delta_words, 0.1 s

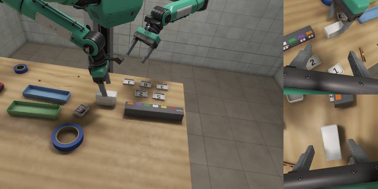R -97 565 658, 21 98 -1, -5 0 -100, 75. L 20 464 768, -46 70 -54, -75 1 66, 80. Camera 1477, 7 67 74, 99 -10 0

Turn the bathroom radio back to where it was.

R down 8 tipaway 0 close 7 L right 0
